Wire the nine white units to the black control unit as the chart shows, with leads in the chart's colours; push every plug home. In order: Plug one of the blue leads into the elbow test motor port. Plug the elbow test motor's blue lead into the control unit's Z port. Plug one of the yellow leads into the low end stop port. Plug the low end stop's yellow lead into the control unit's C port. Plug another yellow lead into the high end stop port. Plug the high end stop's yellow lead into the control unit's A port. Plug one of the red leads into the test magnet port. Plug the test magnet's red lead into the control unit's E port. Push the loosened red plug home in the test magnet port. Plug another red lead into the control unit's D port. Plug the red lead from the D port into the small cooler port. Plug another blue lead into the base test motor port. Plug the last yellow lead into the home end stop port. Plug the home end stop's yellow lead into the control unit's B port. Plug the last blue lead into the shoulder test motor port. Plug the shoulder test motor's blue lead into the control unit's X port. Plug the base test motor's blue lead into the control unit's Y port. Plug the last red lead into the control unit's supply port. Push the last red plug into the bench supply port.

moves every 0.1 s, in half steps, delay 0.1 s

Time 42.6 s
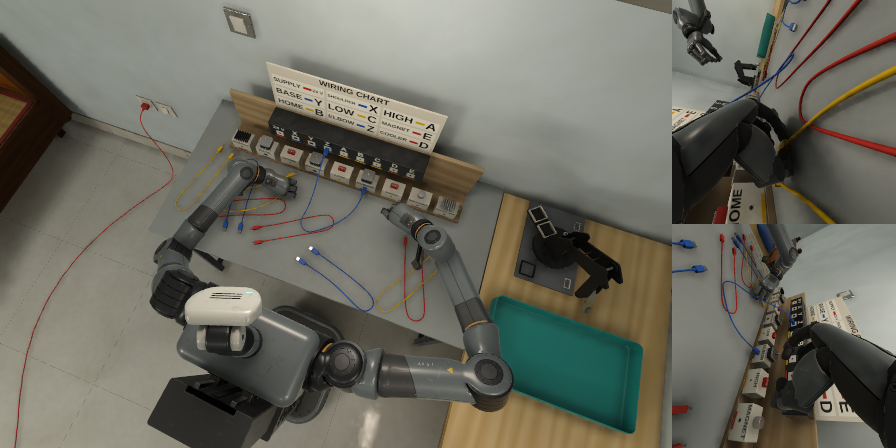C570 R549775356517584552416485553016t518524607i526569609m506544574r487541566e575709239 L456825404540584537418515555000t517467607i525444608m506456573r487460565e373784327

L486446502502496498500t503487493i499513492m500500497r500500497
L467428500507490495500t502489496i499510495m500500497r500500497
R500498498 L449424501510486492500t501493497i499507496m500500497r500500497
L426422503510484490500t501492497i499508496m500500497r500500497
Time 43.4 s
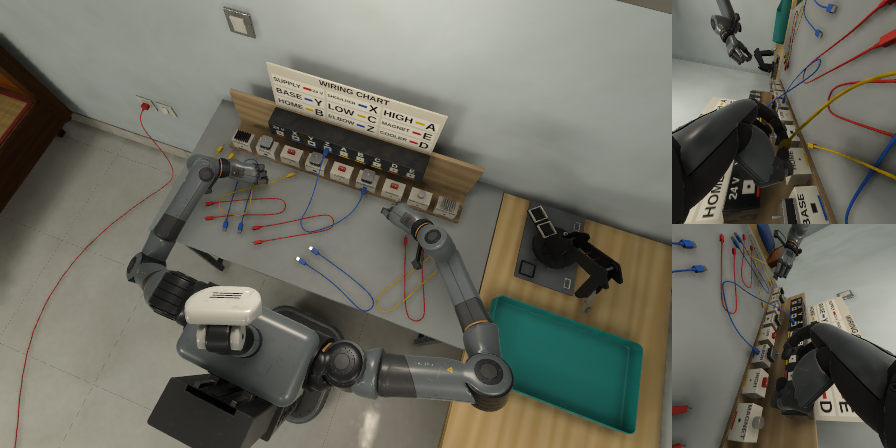C570 R549774356517584552416485553016t518524607i526569609m506544574r487541566e575709239 L428794407539573557410518539000t517467607i525444609m506456565r487459558e354779312

L387424509516482493500t503483491i499516489m500499498r500499499
L393424510516482493500r500499499
L403426509516480493500i499517489r500499499
L424426507516480493500r500499499
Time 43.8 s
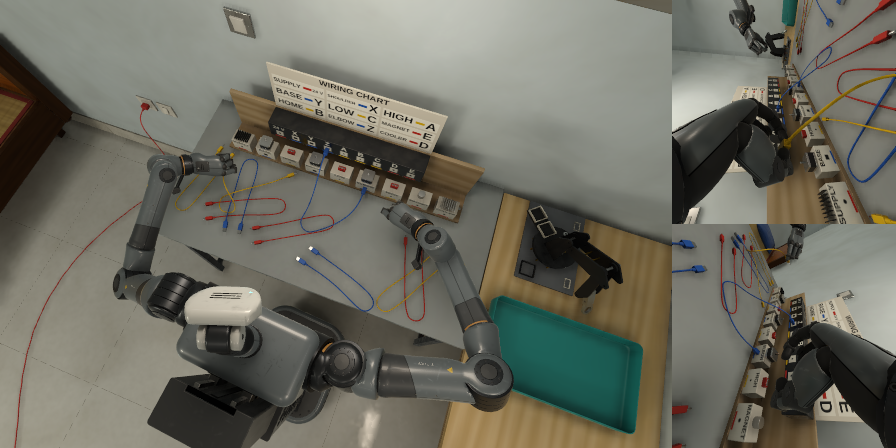C570 R549774356517584552416485553016t518524607i526569609m506544574r487541566e575709239 L405778409534563570406519528001t517467607i525444609m506455563r487458557e349777302

L444426505516480493500
L467424502517480495500
L486424502517480495500
L496424499517480495500t503484492i499515490
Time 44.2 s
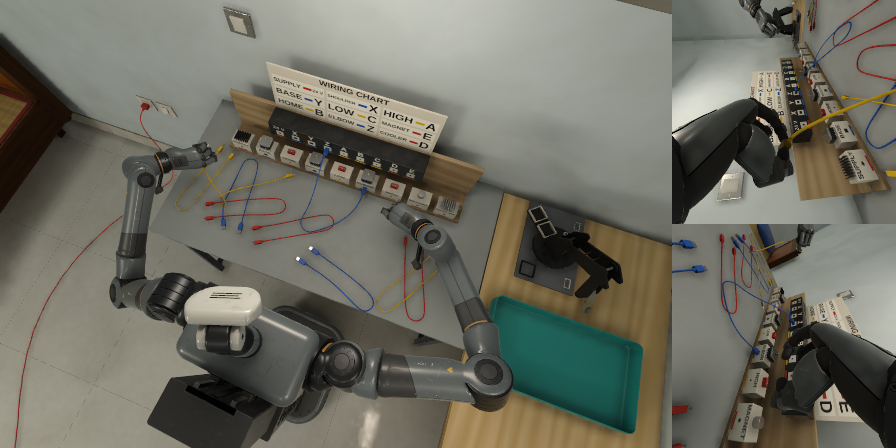C570 R549774356517584552416485553016t518524607i526569609m506544574r487541566e575709239 L396761409525552581404521516001t517467607i525444609m506455563r486457556e348777298

L500426498517480497500t502488495i499512493m500500499
L502424498517480497500t501492496i499508495r500499499
L504424499517480497500
L504424499516482499500
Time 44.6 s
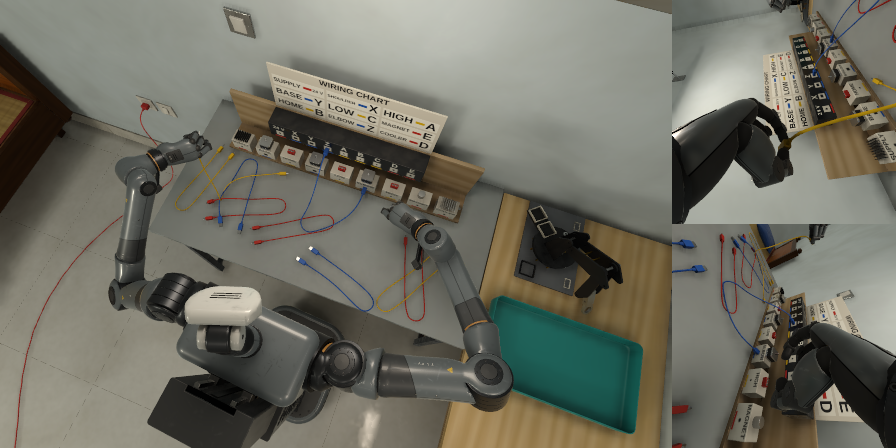C570 R549774356517584552416485553016t518524607i526569609m506544574r487541566e575709239 L396744409513542590403522504001t516467607i525444609m506455563r486457556e348777298

L504424499518482499500t502492497m500500501
L502424498518480499500
L502426498518480499500t502491496i499509495r500501501
L504424499518480499500t502489495i499511493
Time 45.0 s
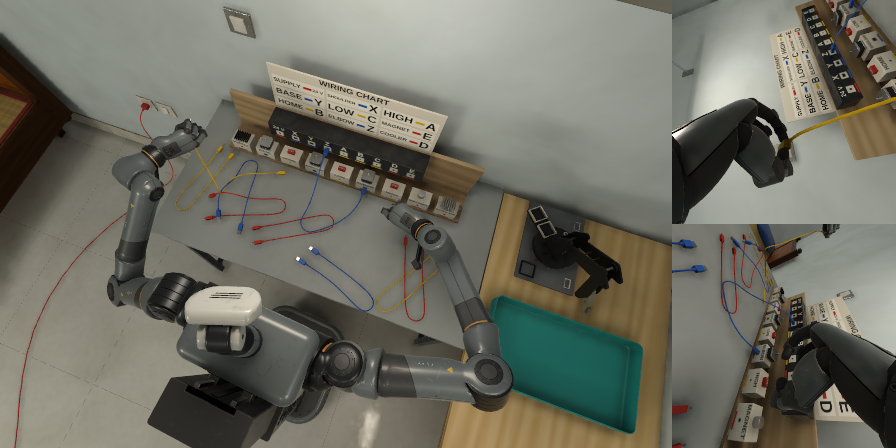C570 R549774356517584552416485553016t518524607i526569609m506544574r487541566e575709239 L396727409500530596403523493001t516467608i525444609m506455563r486457556e347775302

L504426501518480501500t503487494i499512492
L504424501518480503500t503485493i499514491
L504426501518480503500t503484492i499515490
L502424500518480503500t504482491i499516489
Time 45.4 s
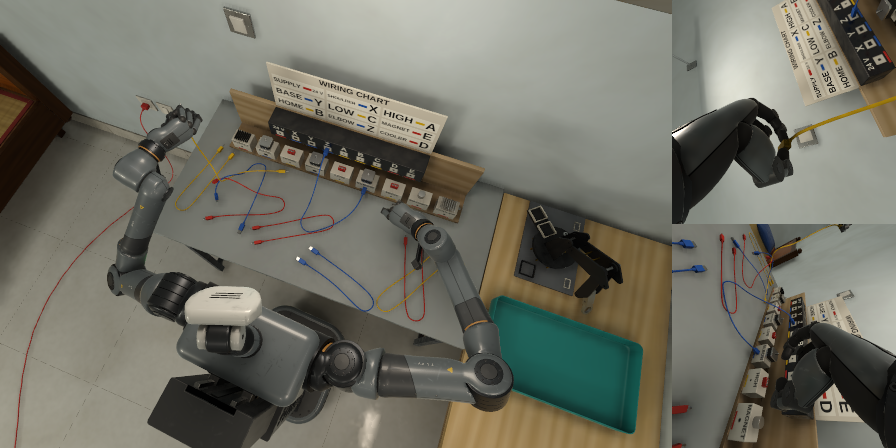C570 R549774356517584552416485553016t518524607i526569609m506544574r487541566e575709239 L396711409485517597404523482001t516467608i525444609m506455563r486457556e347772310

L502424500518480503500
L502426500516482503500t503486494i499513492m500500499
L504428501513486504500t502491496i499509494r500499499
L502430500508492503500t502492497i499509495
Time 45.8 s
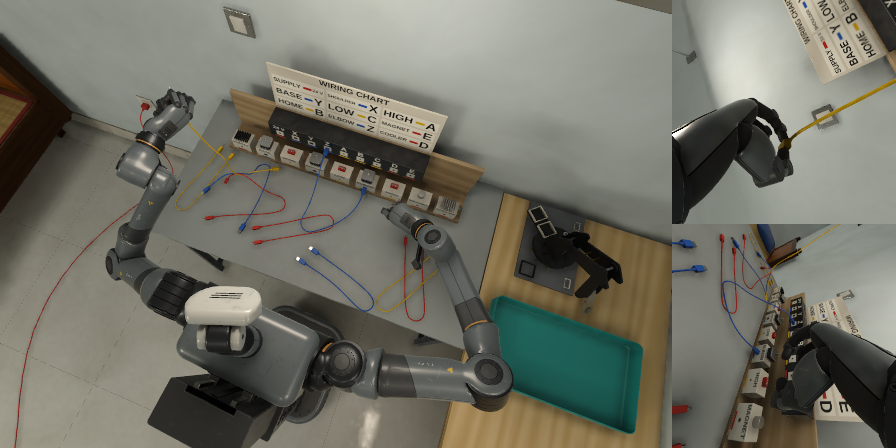C570 R549774356517584552416485553016t518524607i526569609m506544574r487541566e575709239 L396694410472506596407523472000t517467608i525444609m506455563r486457556e347765320

L500430500504496501500
L500430500502498500500
L500430500
L500432498
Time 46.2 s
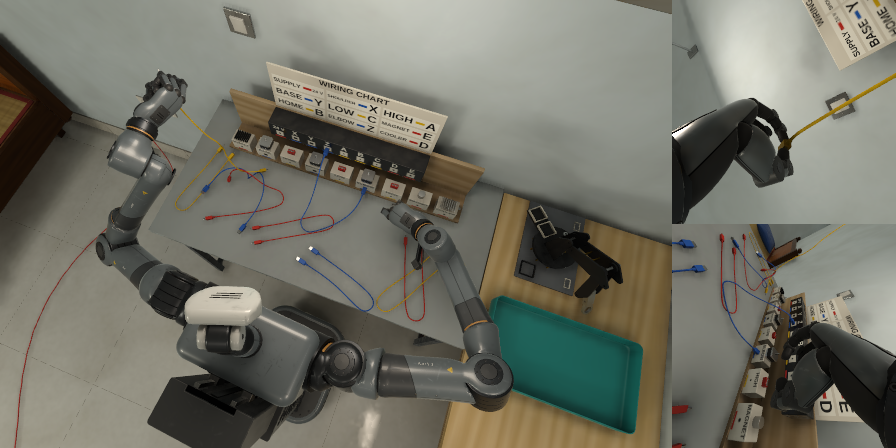C570 R549774356517584552416485553016t518524607i526569609m506544574r487541566e575709239 L396679410470504595407523470001t517467608i525444609m506455563r486457556e346752327

L500432498t502490495i499510493m500500501r500501501
L500432500t502491496i499509494
L500432500i499508495
L500434500
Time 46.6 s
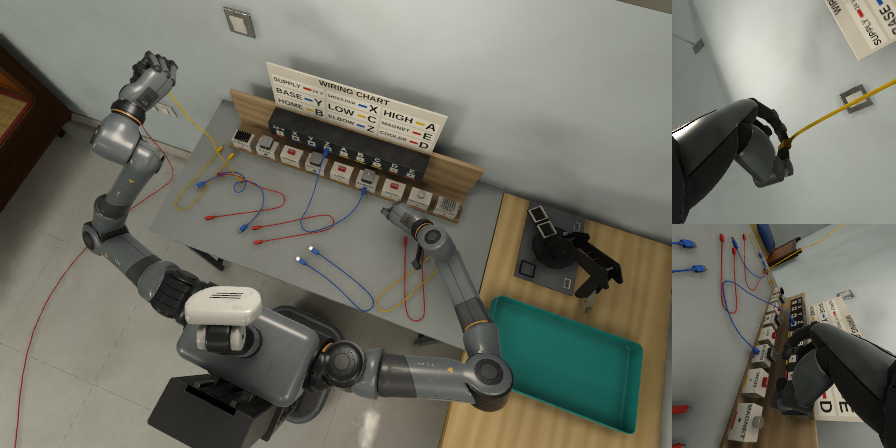C570 R549774356517584552416485553016t518524607i526569609m506544574r487541566e575709239 L396664409471504595407523470001t517467608i525444609m506455563r486457556e345738331

L500438500
L500454500t502490496i499510494
L500472500t502491496i499509494
L500486500t502492497i499508495
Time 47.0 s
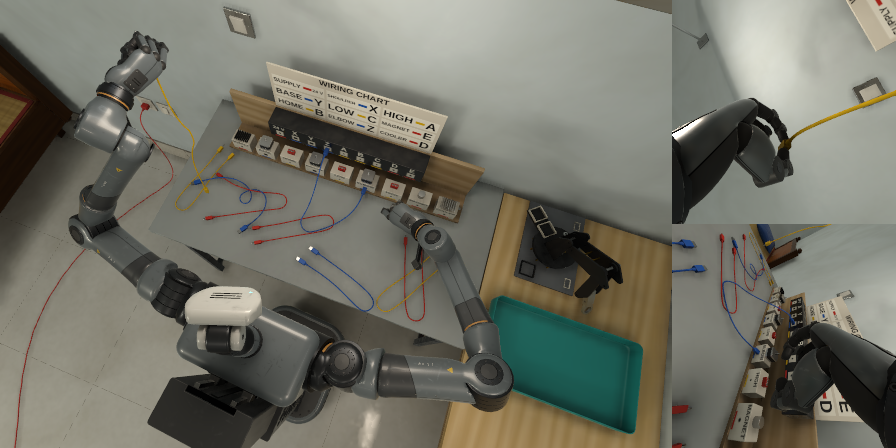C570 R549774356517584552416485553016t518524607i526569609m506544574r487541566e575709239 L396654409471504595407523470001t517467608i525444609m506455563r486457556e344728331

hold
hold
hold
hold
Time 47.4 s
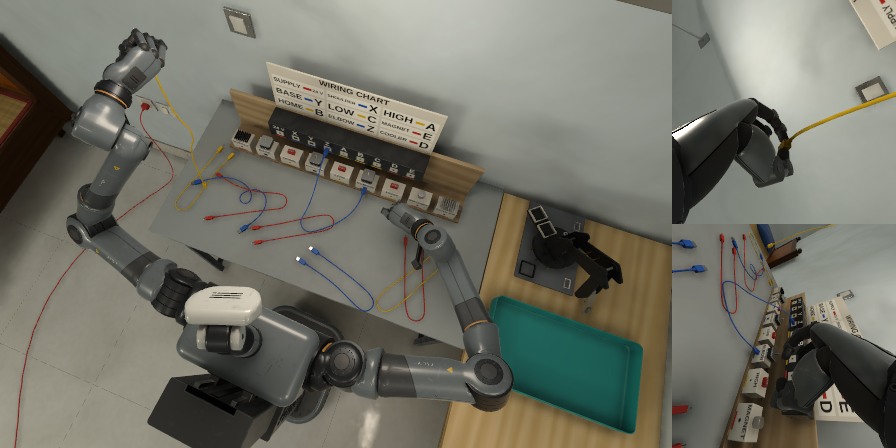C570 R549774356517584552416485553016t518524607i526569609m506544574r487541566e575709239 L396653409471504596407523471001t517467608i525444609m506455563r486457556e344728331

hold
hold
hold
hold
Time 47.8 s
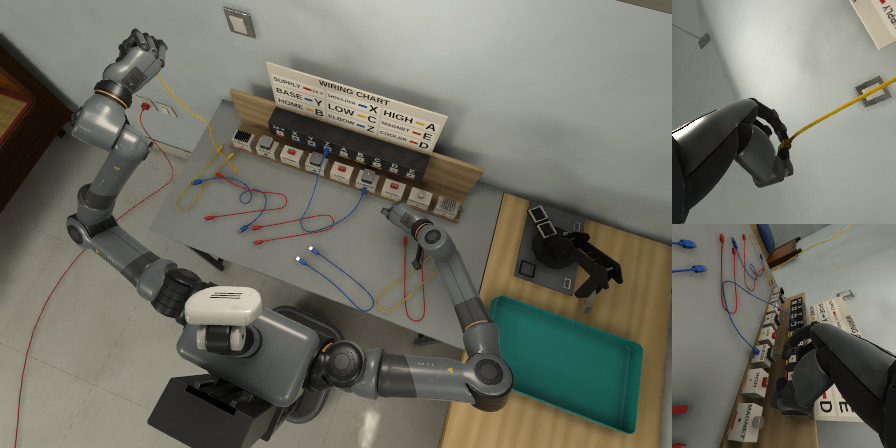C570 R549774356517584552416485553016t518524607i526569609m506544574r487541566e575709239 L396653409471504596407523471001t517467608i525444609m506455563r486457556e344728331

hold
hold
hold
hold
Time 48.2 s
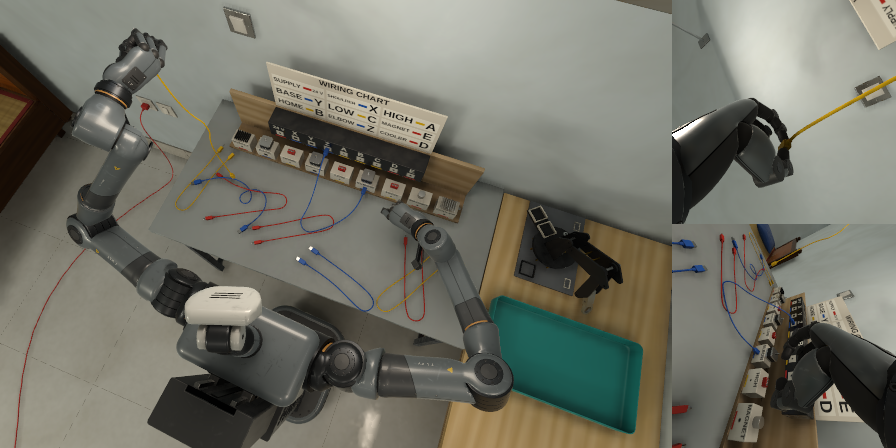C570 R549774356517584552416485553016t518524607i526569609m506544574r487541566e575709239 L396653409471504596407523471001t517467608i525444609m506455563r486457556e344728331

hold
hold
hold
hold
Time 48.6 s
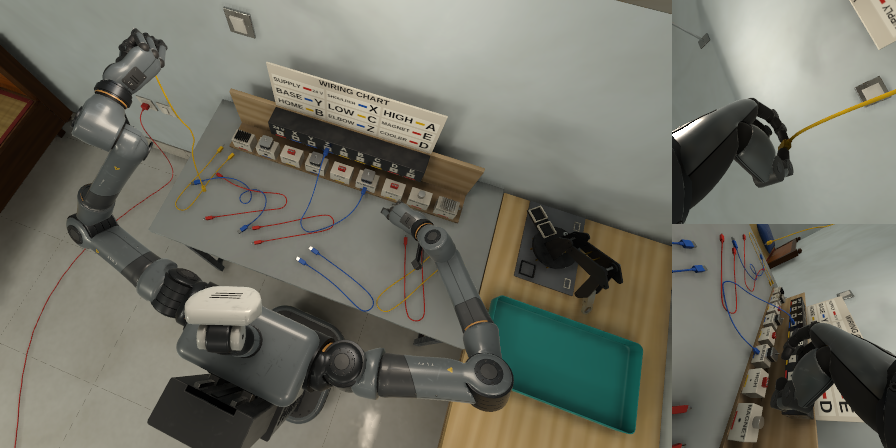C570 R549774356517584552416485553016t518524607i526569609m506544574r487541566e575709239 L396653409471504596407523471001t517467608i525444609m506455563r486457556e344728331

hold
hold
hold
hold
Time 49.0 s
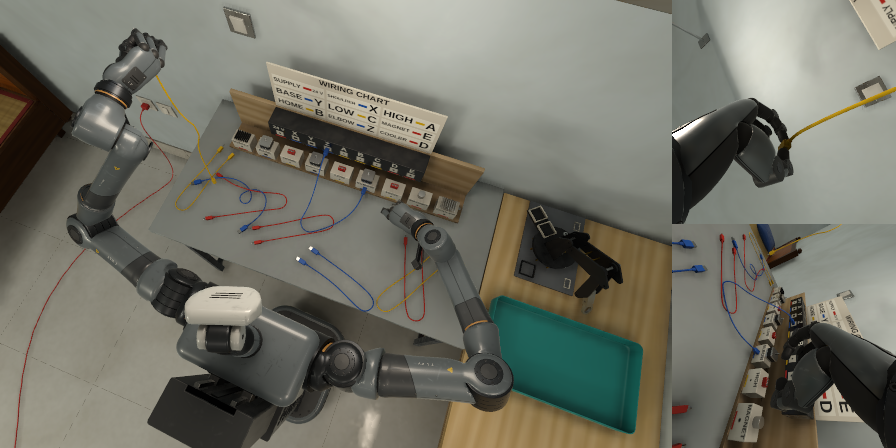C570 R549774356517584552416485553016t518524607i526569609m506544574r487541566e575709239 L396653409471504596407523471001t517467608i525444609m506455563r486457556e344728331

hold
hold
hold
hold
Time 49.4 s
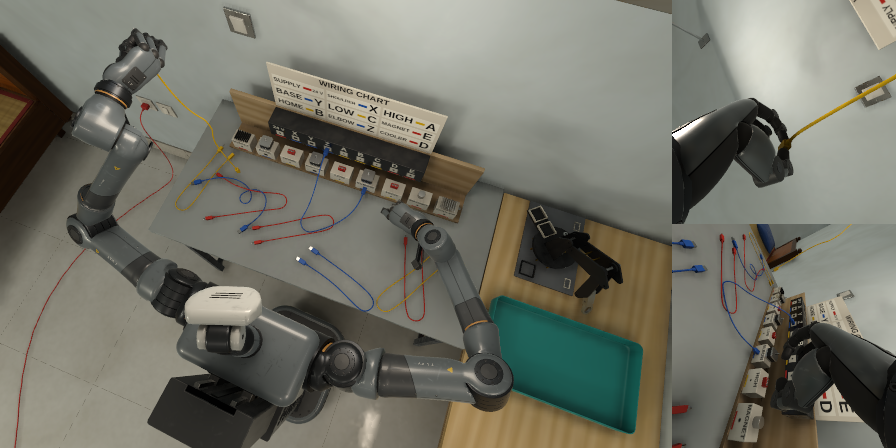C570 R549774356517584552416485553016t518524607i526569609m506544574r487541566e575709239 L396653409471504596407523471001t517467608i525444609m506455563r486457556e344728331

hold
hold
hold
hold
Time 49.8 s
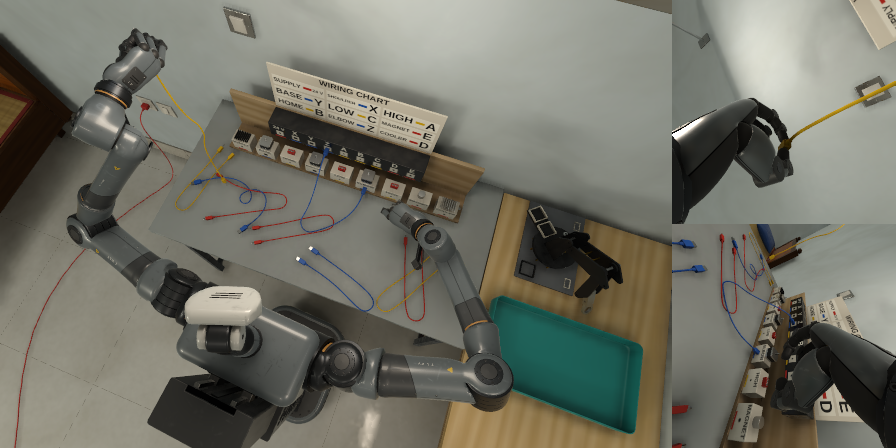C570 R549774356517584552416485553016t518524607i526569609m506544574r487541566e575709239 L396653409471504596407523471001t517467608i525444609m506455563r486457556e344728331

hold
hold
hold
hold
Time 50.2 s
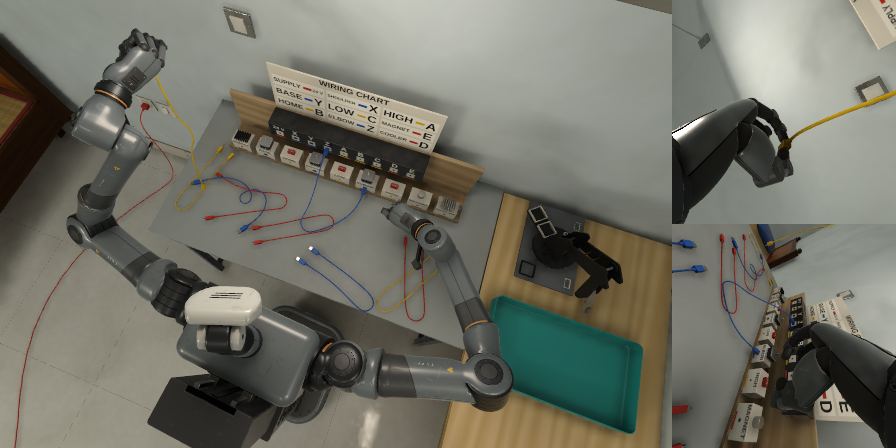C570 R549774356517584552416485553016t518524607i526569609m506544574r487541566e575709239 L396653409471504596407523471001t517467608i525444609m506455563r486457556e344728331

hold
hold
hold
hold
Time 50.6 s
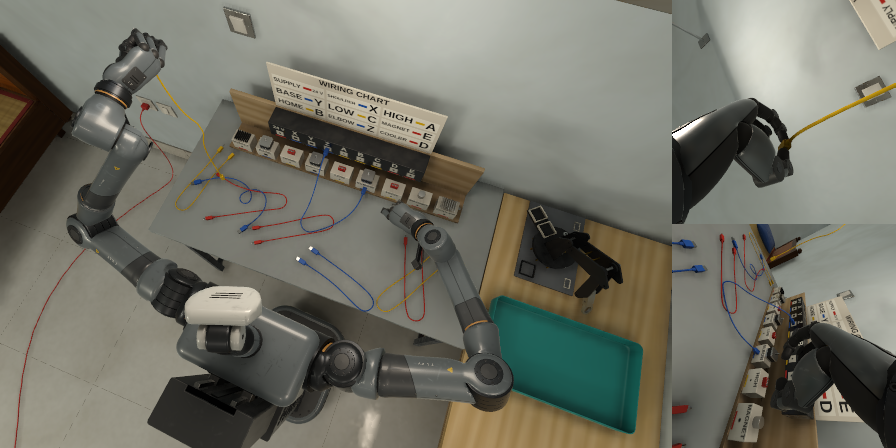C570 R549774356517584552416485553016t518524607i526569609m506544574r487541566e575709239 L396653409471504596407523471001t517467608i525444609m506455563r486457556e344728331

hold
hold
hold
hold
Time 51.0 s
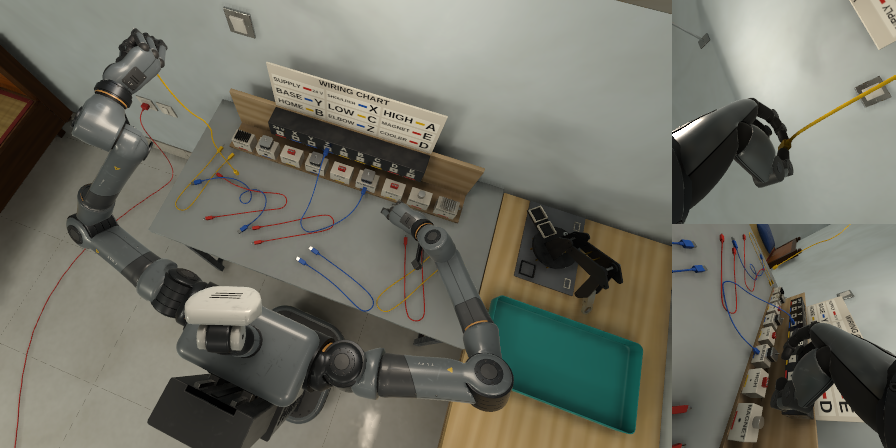C570 R549774356517584552416485553016t518524607i526569609m506544574r487541566e575709239 L396653409471504596407523471001t517467608i525444609m506455563r486457556e344728331

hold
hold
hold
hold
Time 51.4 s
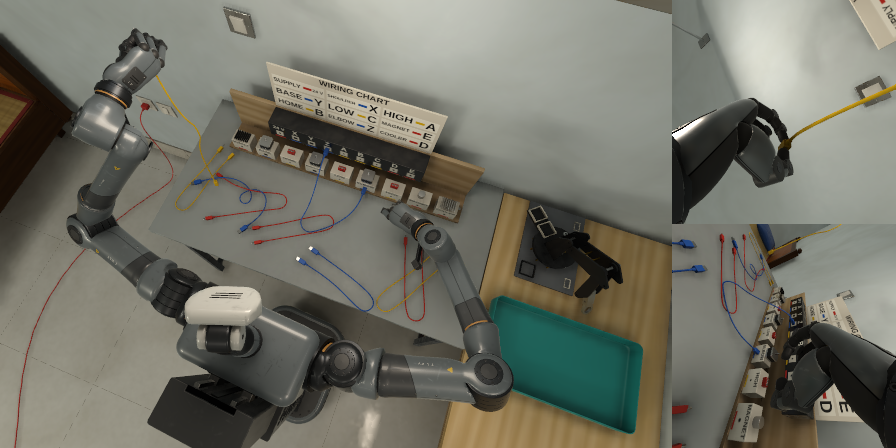C570 R549774356517584552416485553016t518524607i526569609m506544574r487541566e575709239 L396653409471504596407523471001t517467608i525444609m506455563r486457556e344728331

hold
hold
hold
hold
